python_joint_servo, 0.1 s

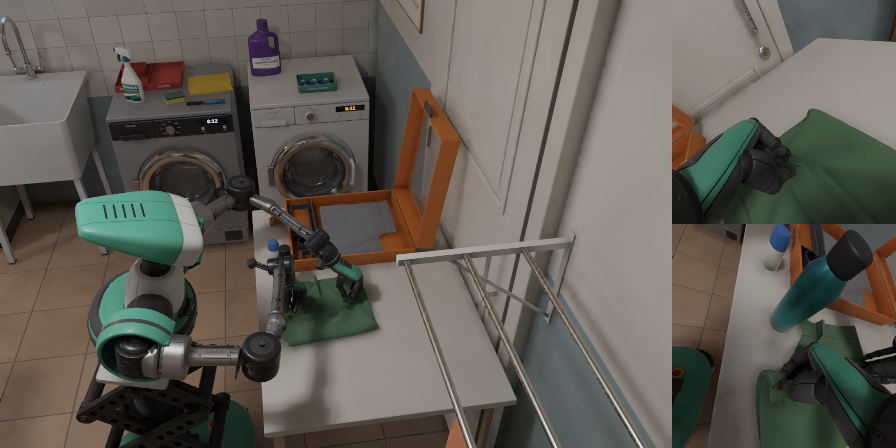R joints 93 3 -89 94 74 -74 24, 382 165 39, -12 -29 -95, 36 88 -31, 0, tips 14 49 123, 19 63 125, 3 62 126, -13 55 122, -28 57 109. L joints 94 63 -92 105 65 -48 51, 585 205 42, -1 -21 -98, -100 7 0, 2, tips 15 -33 124, 22 -50 125, 3 -49 126, -13 -47 122, -28 -49 109. Torso joints 183. Base. Camera 555 -1171 1418, -1 79 -62, 100 0 -1
right.servo_j([1.630, 0.045, -1.548, 1.637, 1.298, -1.296, 0.417])
right.gripper.move(0.000)
right.move_thumb(0.014, 0.049, 0.123)
right.move_index(0.019, 0.063, 0.125)
right.move_middle(0.003, 0.062, 0.126)
right.move_ring(-0.013, 0.055, 0.122)
right.move_little(-0.028, 0.057, 0.109)
left.servo_j([1.640, 1.095, -1.598, 1.838, 1.133, -0.842, 0.896])
left.gripper.move(0.002)
left.move_thumb(0.015, -0.033, 0.124)
left.move_index(0.022, -0.050, 0.125)
left.move_middle(0.003, -0.049, 0.126)
left.move_ring(-0.013, -0.047, 0.122)
left.move_little(-0.028, -0.049, 0.109)
torso.move(0.183)
base.move(0.000, 0.000, 0.000)

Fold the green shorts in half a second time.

right.servo_j([1.627, 0.036, -1.549, 1.626, 1.295, -1.293, 0.418])
right.move_thumb(0.021, 0.090, 0.095)
right.move_index(0.020, 0.037, 0.114)
right.move_middle(0.005, 0.046, 0.119)
right.move_ring(-0.012, 0.055, 0.121)
left.servo_j([1.635, 1.105, -1.596, 1.837, 1.141, -0.828, 0.887])
left.gripper.move(0.000)
left.move_thumb(0.021, -0.078, 0.098)
left.move_index(0.017, -0.022, 0.110)
left.move_middle(0.005, -0.035, 0.117)
left.move_little(-0.028, -0.050, 0.109)
